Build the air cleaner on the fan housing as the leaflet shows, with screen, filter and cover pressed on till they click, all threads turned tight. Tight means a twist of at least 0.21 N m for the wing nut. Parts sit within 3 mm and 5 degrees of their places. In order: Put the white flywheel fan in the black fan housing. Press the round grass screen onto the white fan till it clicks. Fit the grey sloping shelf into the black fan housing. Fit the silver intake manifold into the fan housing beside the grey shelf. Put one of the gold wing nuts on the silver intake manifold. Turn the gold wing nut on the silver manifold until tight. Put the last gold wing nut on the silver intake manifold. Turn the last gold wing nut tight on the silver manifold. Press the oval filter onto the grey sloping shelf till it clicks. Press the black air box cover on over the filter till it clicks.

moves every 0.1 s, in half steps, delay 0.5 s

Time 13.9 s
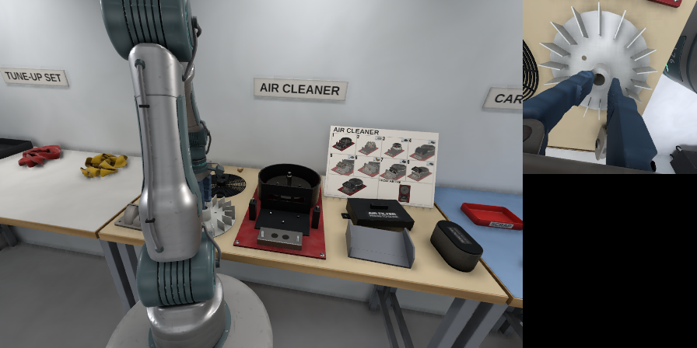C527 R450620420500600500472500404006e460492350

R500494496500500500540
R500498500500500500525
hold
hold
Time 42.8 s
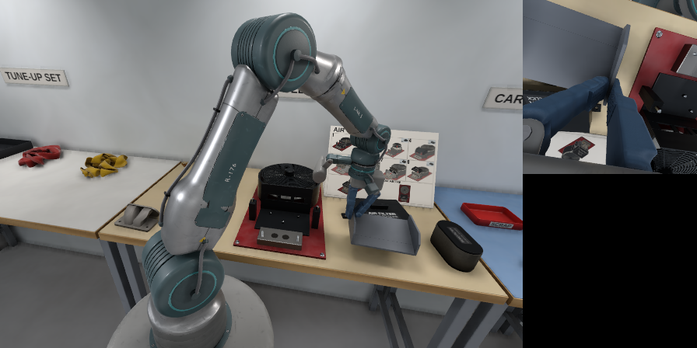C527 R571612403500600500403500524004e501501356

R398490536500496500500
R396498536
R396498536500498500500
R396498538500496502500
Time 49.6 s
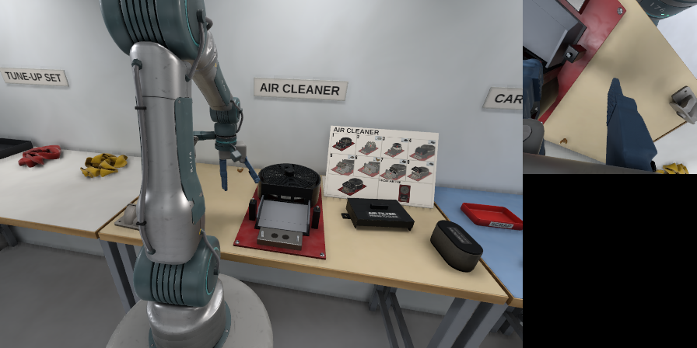C527 R470603424498600498404498472090e464491344

R392500468496454506500
R392500468496454508500
R392500470496452508500
R396504470498454506500
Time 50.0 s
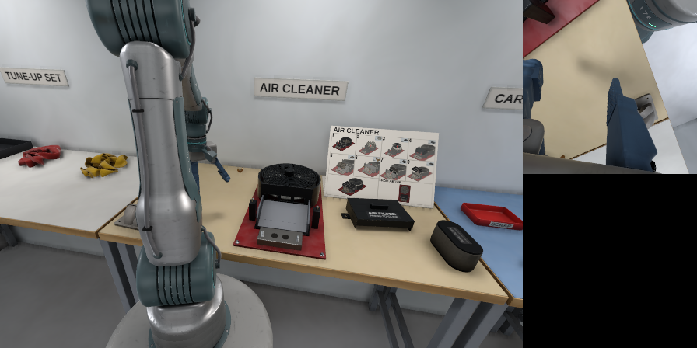C527 R444603418497600494421494439090e461491341

R403516472498458506500
R421534477498466506500
R449552485498478504500
R473558490498488502500
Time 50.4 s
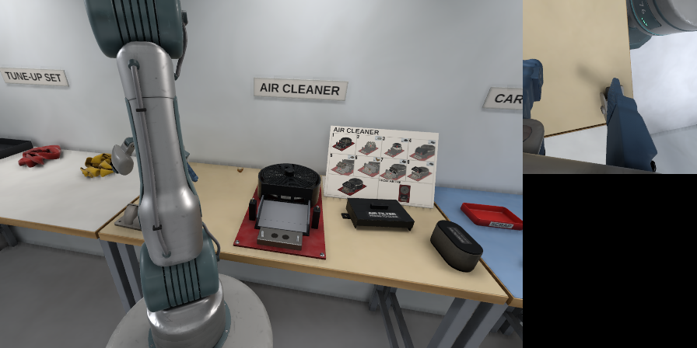C527 R424603412497600492442491419090e458491342

R490550495
R500534498
R502514498
hold
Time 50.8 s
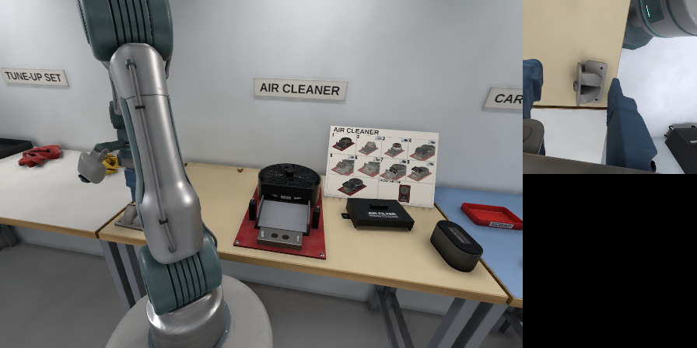C527 R404607407497599489470489405090e452492348

hold
hold
hold
hold
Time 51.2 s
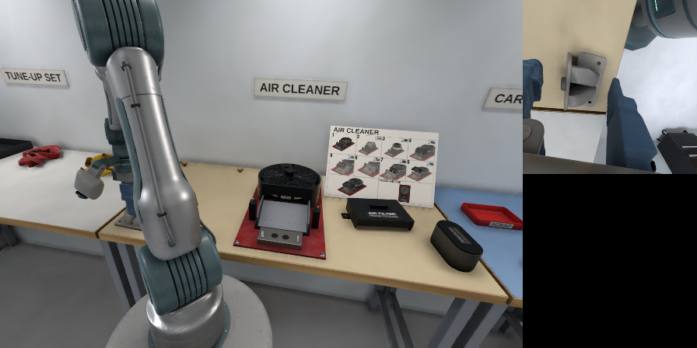C527 R401618406497599488475487404090e446494354

R504500500
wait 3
R500512500502500500500
R498526502
R498536502
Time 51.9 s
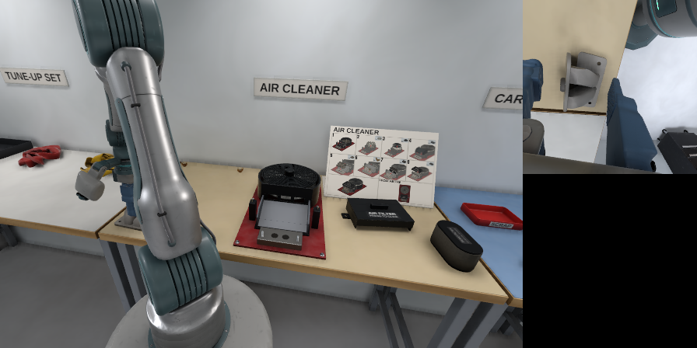C527 R401618406497599488475487404090e446494354

R500536500
R502536498
R502538498
R502538498
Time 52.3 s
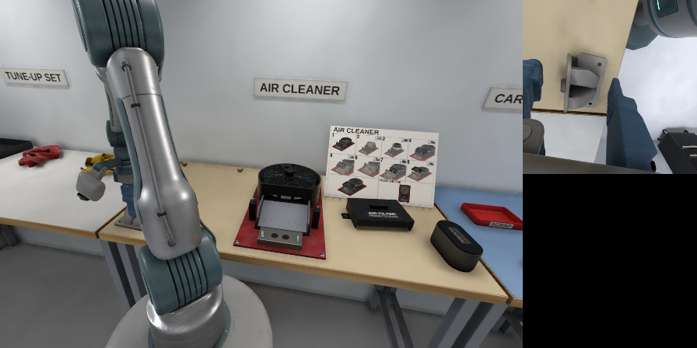C527 R401620407497599488475488404090e445495356

R502536498
R502522502
R502508504
R502500504
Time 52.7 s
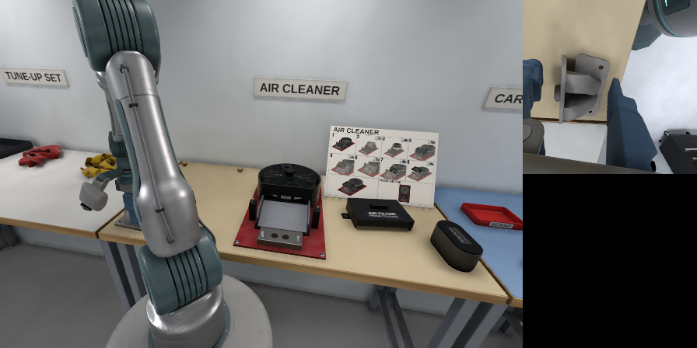C527 R400627407497599488475488404090e442497360

hold
hold
R502498500500500500460
R502498498500500500460
